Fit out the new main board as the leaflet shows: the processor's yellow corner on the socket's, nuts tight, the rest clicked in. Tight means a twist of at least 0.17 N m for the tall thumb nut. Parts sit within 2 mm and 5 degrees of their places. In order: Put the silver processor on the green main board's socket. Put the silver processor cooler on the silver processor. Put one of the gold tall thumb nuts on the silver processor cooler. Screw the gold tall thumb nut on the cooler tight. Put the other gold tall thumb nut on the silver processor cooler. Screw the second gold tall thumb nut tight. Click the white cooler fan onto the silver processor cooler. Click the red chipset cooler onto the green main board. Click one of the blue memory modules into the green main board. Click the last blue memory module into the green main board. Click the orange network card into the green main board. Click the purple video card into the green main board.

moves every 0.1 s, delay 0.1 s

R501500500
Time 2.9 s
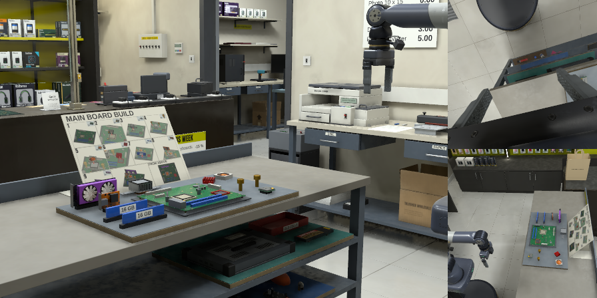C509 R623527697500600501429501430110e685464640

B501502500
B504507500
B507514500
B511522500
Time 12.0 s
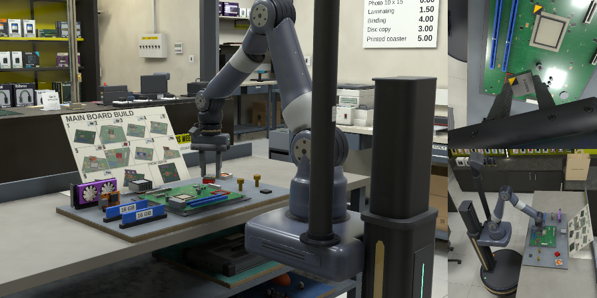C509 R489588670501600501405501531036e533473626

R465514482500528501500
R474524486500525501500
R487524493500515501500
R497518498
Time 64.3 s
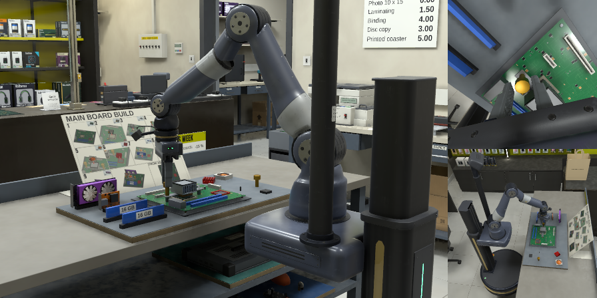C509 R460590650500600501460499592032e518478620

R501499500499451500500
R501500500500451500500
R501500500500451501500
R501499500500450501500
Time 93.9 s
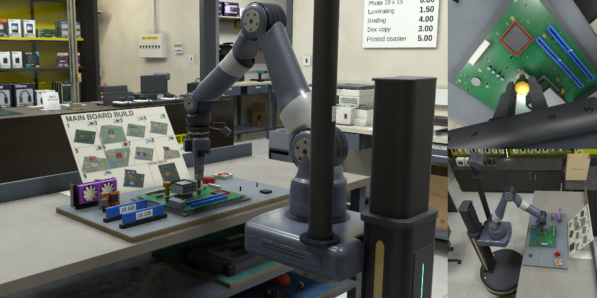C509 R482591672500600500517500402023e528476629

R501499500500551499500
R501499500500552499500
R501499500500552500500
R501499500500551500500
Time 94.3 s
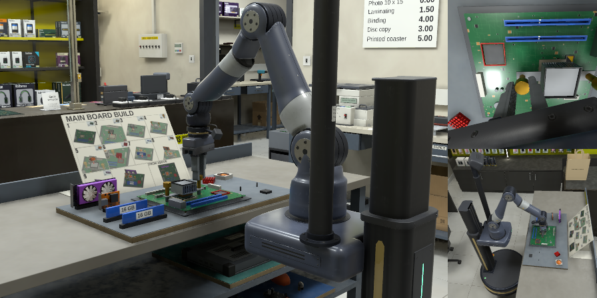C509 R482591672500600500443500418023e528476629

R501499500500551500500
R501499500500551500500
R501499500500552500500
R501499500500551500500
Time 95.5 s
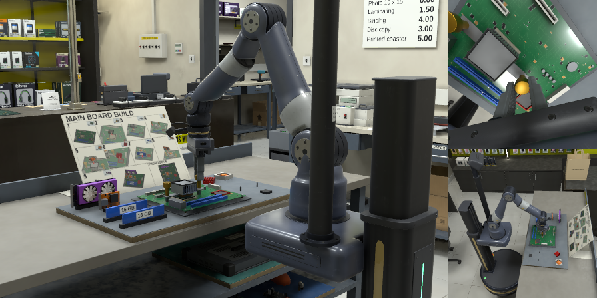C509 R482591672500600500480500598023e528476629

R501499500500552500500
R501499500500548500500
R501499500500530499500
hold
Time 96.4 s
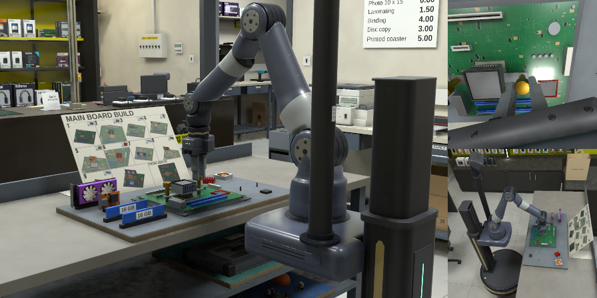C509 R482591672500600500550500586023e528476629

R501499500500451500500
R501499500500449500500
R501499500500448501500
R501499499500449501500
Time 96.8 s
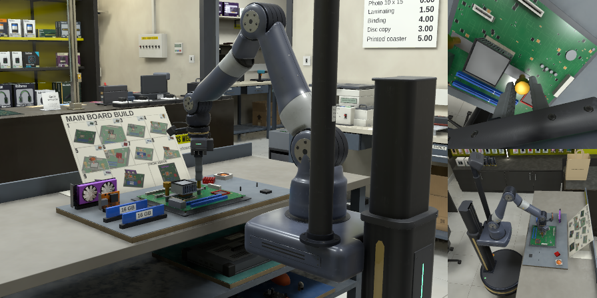C509 R482591672501600500484500599029e528476629

R501499499500449500500
R501500500500448500500
R501500500500448500500
R501500500500448500500
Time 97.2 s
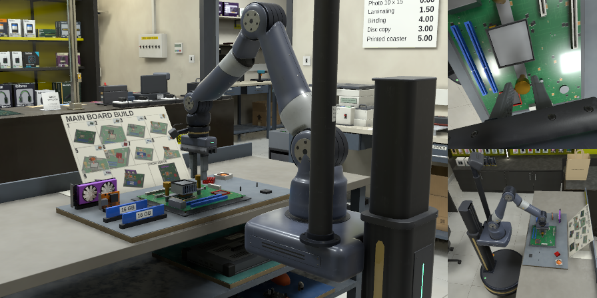C509 R482591672500600501419500559031e528476629

R500499499500449500500
R501499500500449500500
R501499500500449500500
R501500500499449500500
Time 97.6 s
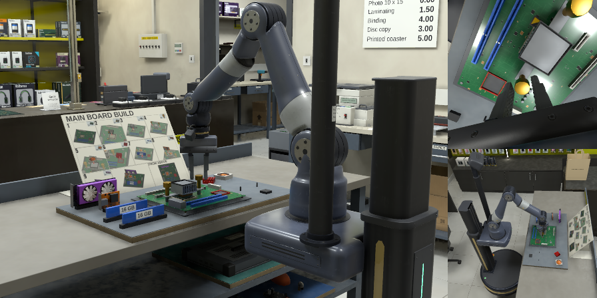C509 R482591672500600501401500484031e528476629

R501500500499449500500
R501499500500448500500
R501499499500448500500
R501500499500449500500
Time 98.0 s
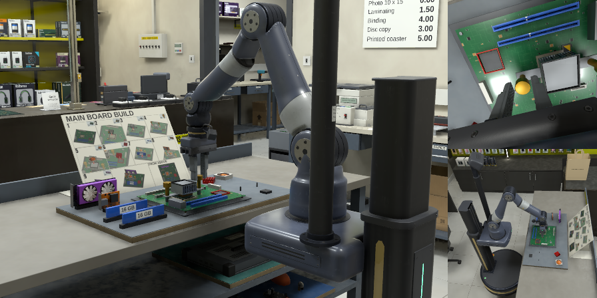C509 R483591672500600500441500420031e528476629

R501500500500449500500
R500499500500448500500
R500499500500449500500
R501500500500448501500
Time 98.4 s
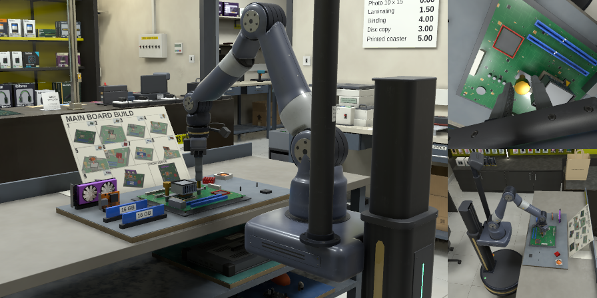C509 R482591672501600500514500401031e528476629

R501500500500448501500
R501499500500449500500
R501499500500449500500
R501499500500449500500
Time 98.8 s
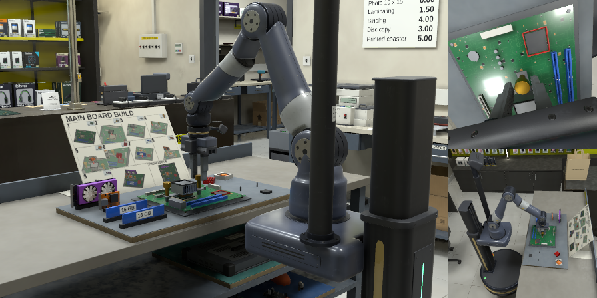C509 R482591672500600500585500448031e528476629

R501500500500448500500
R501500499500448500500
R501499499500449500500
R500499500500453500488
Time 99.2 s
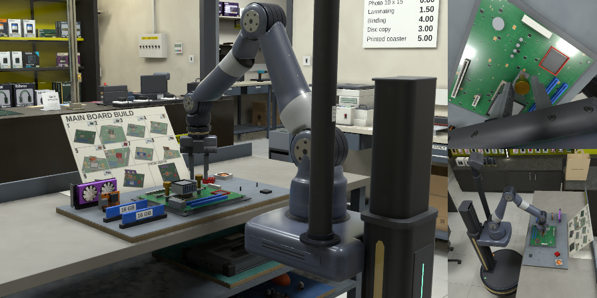C509 R483591672500600500599499514031e528476629

R500499500500471500500
R501500500500495500500
R501500500500521500500
R501500500500541500500
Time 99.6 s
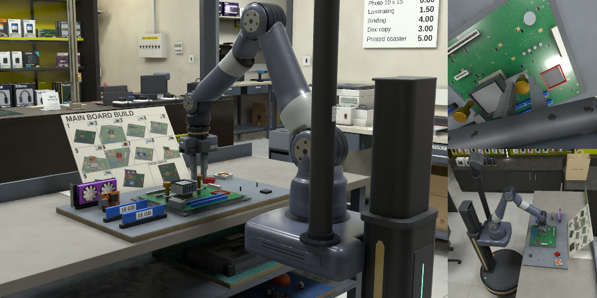C509 R483591672501600501585499553023e528476629

R501500500500551500494
R501500500500551500500
R501500500500551500500
R501500500500551500500
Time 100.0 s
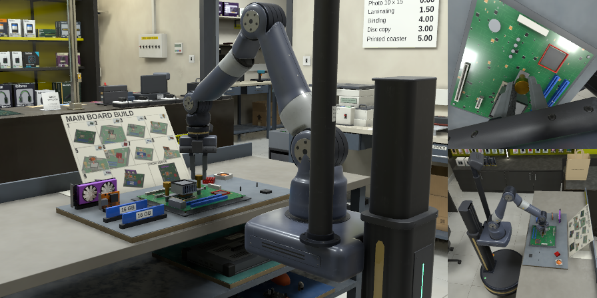C509 R482591672501600500599499487023e528476629

R501500500500551500500
R501500500500551500500
R501500500501552500500
R501499500501551500500
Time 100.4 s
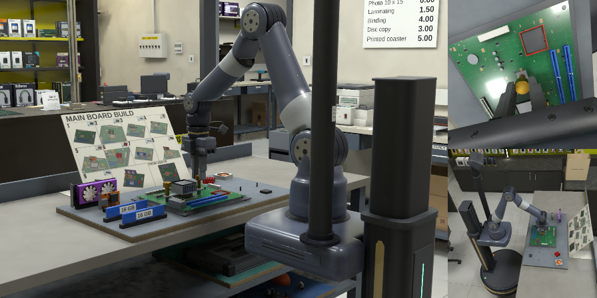C509 R482591672500600500561500421023e528476629

R501499500500551500500
R501499500500551500500
R501499500500552500500
R501499500500552500500
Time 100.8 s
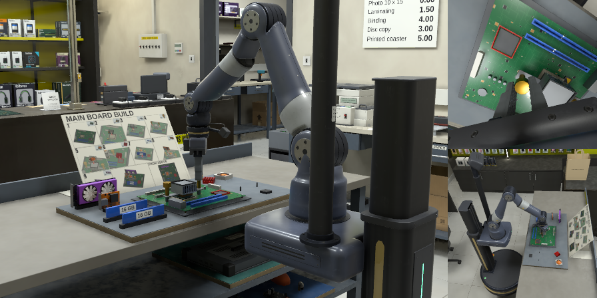C509 R482591672500600500489500401023e528476629

R501499499500551500500
R501499499500552499500
R501499499500552499500
R501499499500551500500
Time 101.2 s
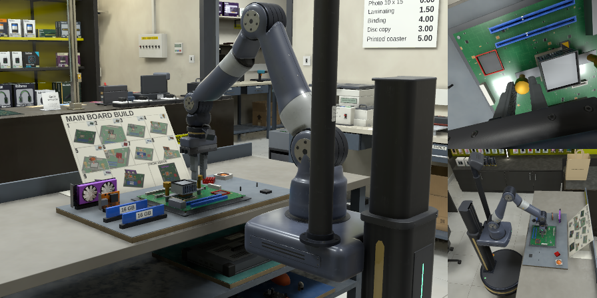C509 R482591672500600500416500445023e528476629

R501499499500551500500
R501499499500551500500
R501499499500552500500
R501499499500551499500
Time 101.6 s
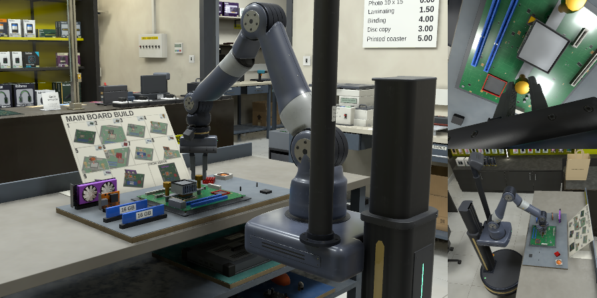C509 R482591672500600500401500510023e528476629

R501499499500551499500
R501499499500551500500
R501499499500552500500
R501499499500552500500
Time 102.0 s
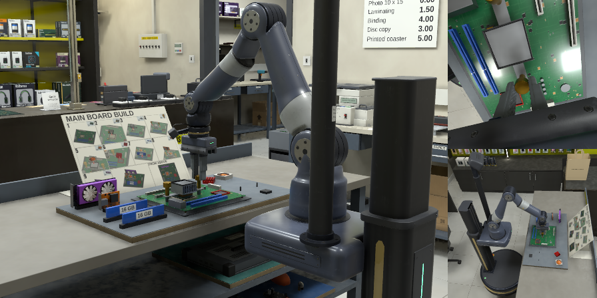C509 R483591672500600500436500577023e528476629

R501499499500551500500
R501499500500551499500
R501499500500551499500
R501499500500548500500
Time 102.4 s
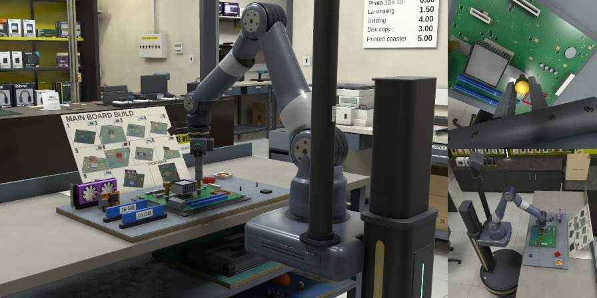C509 R483591672500600500509500600023e528476629

R501499500500530500500
hold
hold
R501499500500500500500
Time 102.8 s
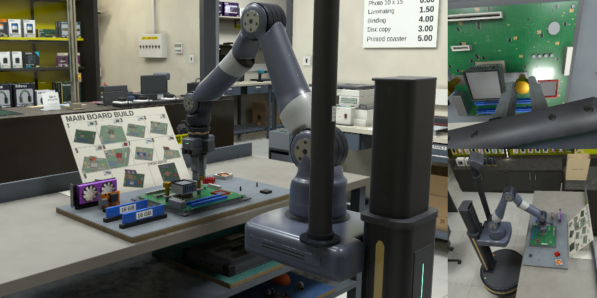C509 R483591672500600500552500585023e528476629

R501499500500497500510
R501499500500478500508
R501499500500458500500
R500499499500450500500
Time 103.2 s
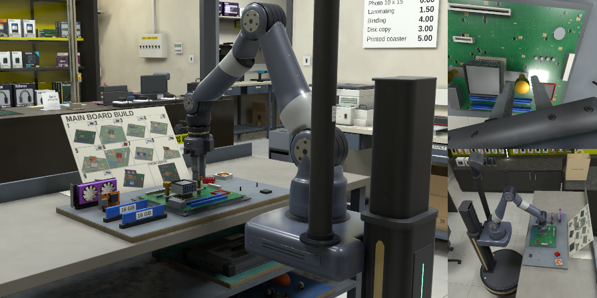C509 R483591672500600500531500595031e528476629

R500499499500449500500
R501500500500448500500
R501500500500448500500
R501500500499449500500
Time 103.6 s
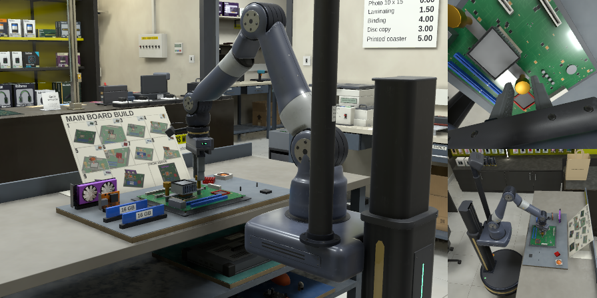C509 R482591672501600501456500590031e528476629

R501499500499448500500
R501499500500448501500
R501499500500449501500
R501500500500448500500
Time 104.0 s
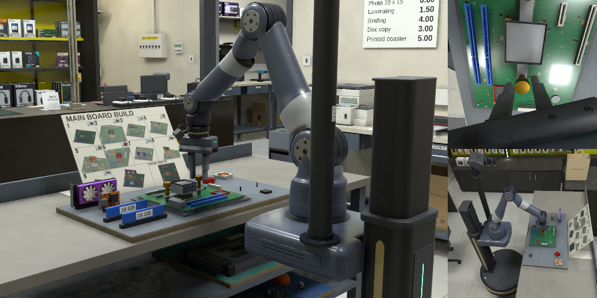C509 R482590672500600501405500532031e528476629

R501500500500449500500
R501500499500448500500
R501499499500449500500
R500499500500448500500
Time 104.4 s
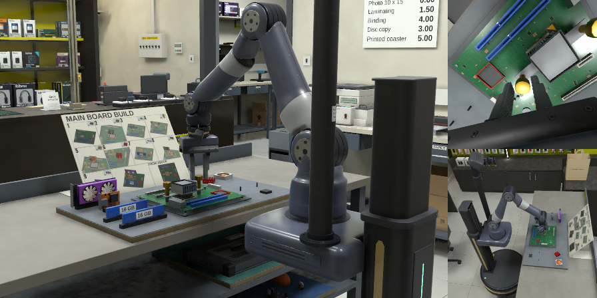C509 R483591672500600501410500456031e528476629

R501499500500452500488
R501500500500471500500
R501500500500495500500
R501500500500522500500
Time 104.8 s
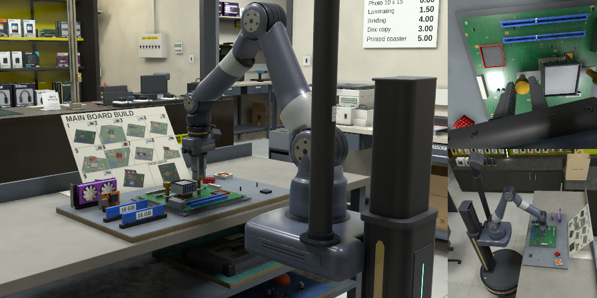C509 R483591672500600501446501416023e528476629

R501500500500542500500
R501500500500550500494
R501500500500550500500
R501500500500551500500
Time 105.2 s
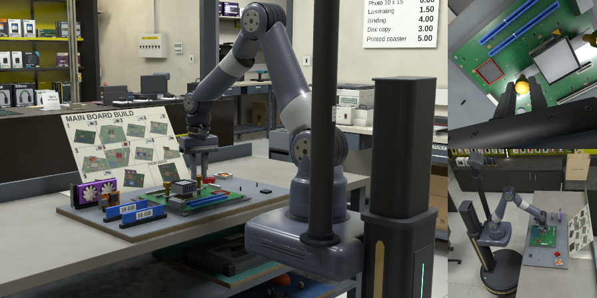C509 R483591672500600501407500462023e528476629

R501500500500552500500
R501500500500551500500
R501500500500551500500
R501500500500551500500
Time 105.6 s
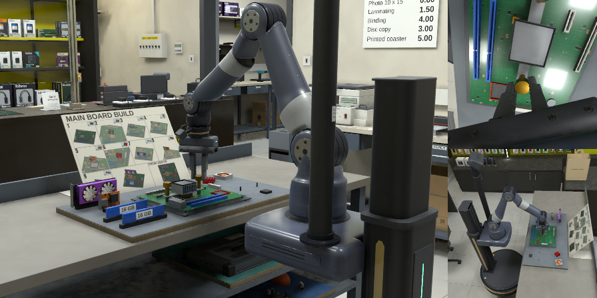C509 R482591672500600500407500538023e528476629

R501500500500552500500
R501500500500551500500
R501499500500551500500
R501499500500552500500
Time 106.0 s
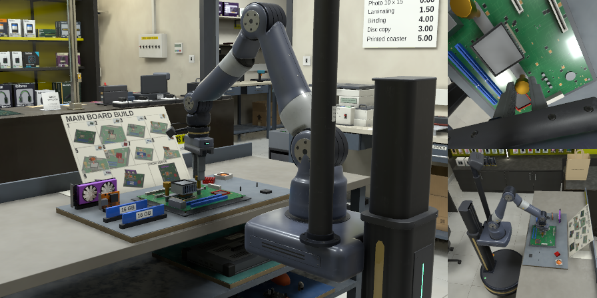C509 R482591672500600500461500592023e528476629

R501499500500552500500
R501499500500552500500
R501499500500549500500
R501499499500530500500
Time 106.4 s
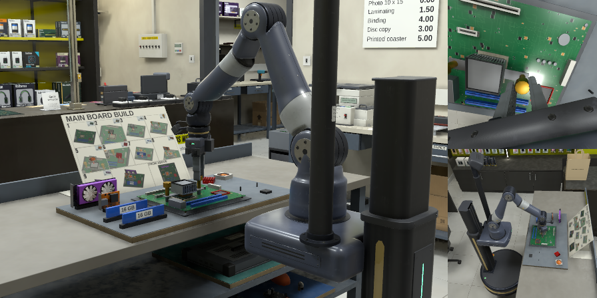C509 R482591672500600500536500593023e528476629

R501499500500488500500
hold
hold
hold
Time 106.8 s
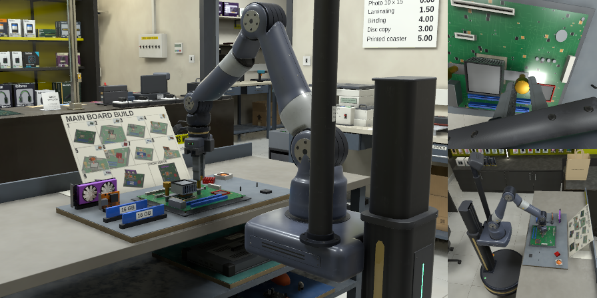C509 R483591672500600500535500594023e528476629

hold
R501500500500499500510
R500500500500494500509
R500499500500477500500
R501499500500461500500
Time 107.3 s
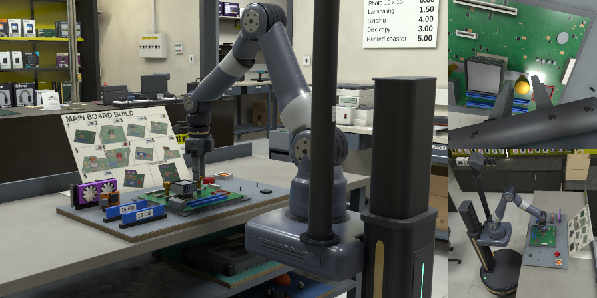C509 R482591672500600500526500596032e528476629

R501499500500462501500
R501500499500471501500
R501500499500484500500
hold
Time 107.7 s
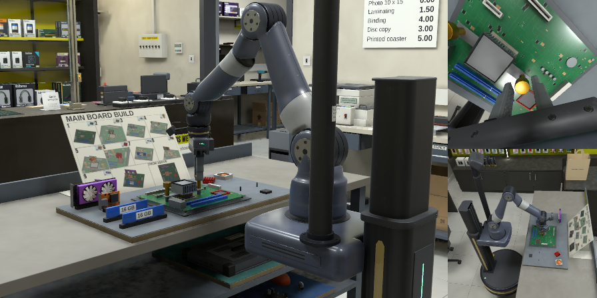C509 R482591672500600500477499597032e528476629

hold
R501499500500500500483
hold
hold
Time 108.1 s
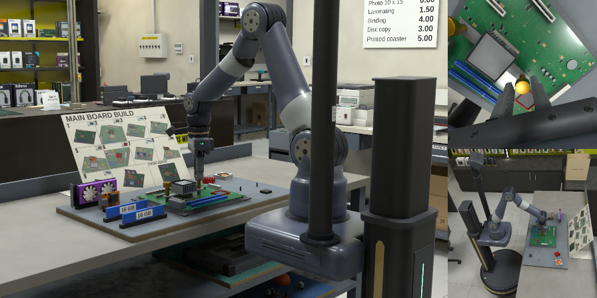C509 R482591672500600500475500597025e528476629

hold
R501500500500502500500
R501500500500510500500
R501500500500517500490
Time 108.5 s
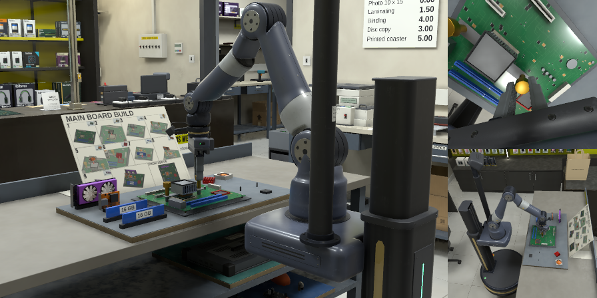C509 R482591672500600500478500597023e528476629

R501500500500513500500
hold
hold
hold
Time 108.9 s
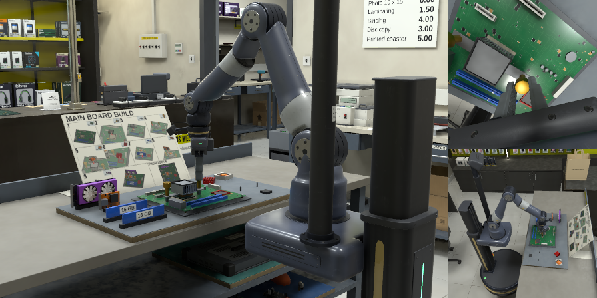C509 R482591672500600500491500600023e528476629

hold
R501501500500501500511
hold
hold
hold
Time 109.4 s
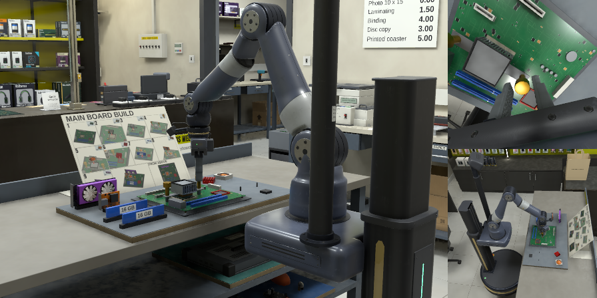C509 R482591672500600500492500600034e528476629

R501498500
R501496500
R500492500
R500487500
R501475501500498500500
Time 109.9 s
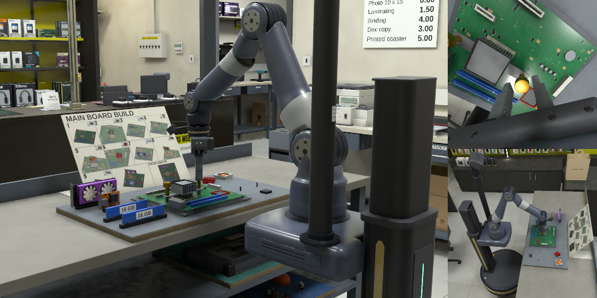C509 R482589672500600500492500600034e529476629

R502467506500496501531
R507477523500491501500
R511492540500486500500
R513504547500484499500
